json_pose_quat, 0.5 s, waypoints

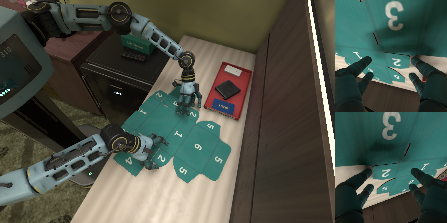R 623 18 898, 50 27 -82, 1 95 32, 74, tips 18 -44 132, 19 46 131, -19 46 131, -19 -46 131. L 678 276 898, 35 -44 -82, 37 87 -31, 75, tips 18 46 131, 19 -46 131, -19 -46 131, -19 46 131. Base. Camera 711 -170 1534, -17 51 -84, 93 37 4
{"right": {"position": [0.623, 0.018, 0.898], "rotation": [0.255, 0.047, 0.953, 0.154], "gripper": 0.074, "thumb": [0.018, -0.044, 0.132], "index": [0.019, 0.046, 0.131], "middle": [-0.019, 0.046, 0.131], "ring": [-0.019, -0.046, 0.131]}, "left": {"position": [0.678, 0.276, 0.898], "rotation": [0.219, 0.149, 0.943, -0.201], "gripper": 0.075, "thumb": [0.018, 0.046, 0.131], "index": [0.019, -0.046, 0.131], "middle": [-0.019, -0.046, 0.131], "ring": [-0.019, 0.046, 0.131]}, "base": [0.000, 0.000, 0.000]}

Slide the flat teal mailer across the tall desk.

{"right": {"position": [0.587, 0.020, 0.895], "rotation": [0.248, 0.009, 0.954, 0.171], "gripper": 0.079, "thumb": [0.020, -0.049, 0.131]}, "left": {"position": [0.616, 0.276, 0.895], "rotation": [0.226, 0.104, 0.948, -0.199], "gripper": 0.077, "thumb": [0.021, 0.048, 0.131], "ring": [-0.019, 0.045, 0.131]}, "base": [0.000, 0.000, 0.001]}
